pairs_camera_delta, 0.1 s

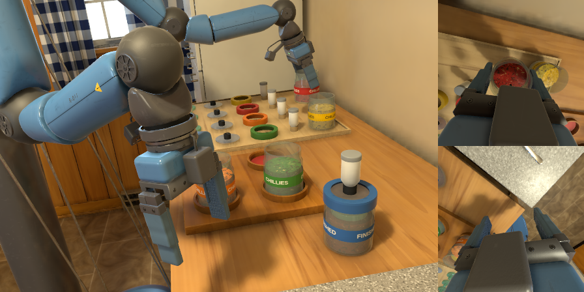R -29 111 476, 22 93 31, -57 38 -73, 94. L 281 -206 1137, 43 81 40, 16 37 -91, 78. Base. Camera 410, -10 -91 -39

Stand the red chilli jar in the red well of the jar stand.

R: position x=-1 y=+0 z=+0 rotation rx=+0.0 ry=+0.0 rz=-0.1 | L: position x=-14 y=-37 z=-35 rotation rx=+0.2 ry=+1.8 rz=+0.8 grip=-10 | base forward=+0 left=+0 turn_left=+0.0
